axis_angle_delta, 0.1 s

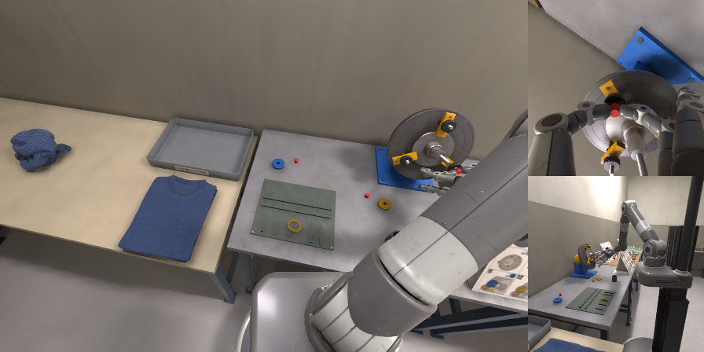R 509 -499 1045, 87 -19 -45, -3 89 -45, 10, tips 0 -19 157, 30 108 170, 0 14 159, -30 95 176. Base. Head 0 54. Camera 12 157 1694, 59 0 -81, 0 -100 0

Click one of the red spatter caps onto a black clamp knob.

position: 0.0 0.0 0.0; rotation: -0.46 -0.79 0.40 0.2; gripper: 0.0; thumb: 0.0 1.0 -0.5; index: 0.0 0.0 0.0; middle: 0.0 -1.8 -1.0; ring: 0.0 0.0 0.0
base: 0.0 0.0 0.0
